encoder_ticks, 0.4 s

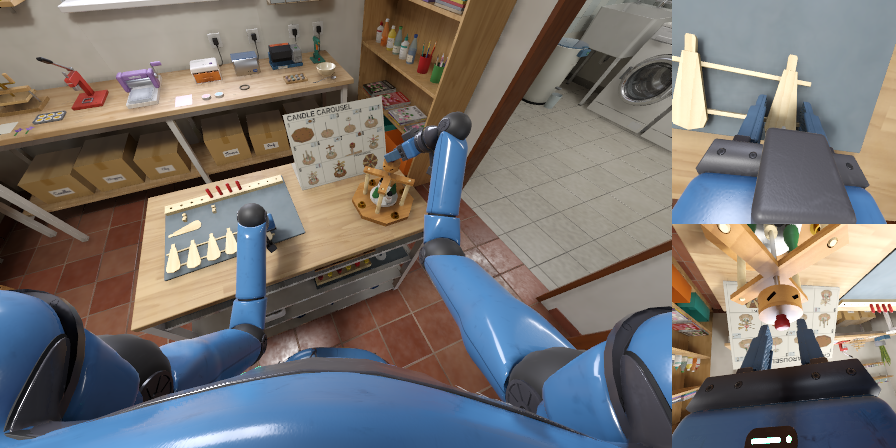R joints 6 44 86 31 -97 -36, 734 -174 1018, 50 46 -74, -68 73 -1, 36. L joints 4 9 109 -9 -94 19, 555 281 805, 38 18 -91, 42 -91 0, 48. Torso joints 582. Base. Camera 103 2 1498, 58 2 -82, 3 -100 0
2120,2546,3023,2398,940,1634,36,2091,2147,3287,1948,977,2259,48,582,0,0,2048

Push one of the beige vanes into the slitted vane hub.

2120,2545,3021,2398,943,1633,0,2091,2148,3288,1948,976,2259,8,582,0,0,2048
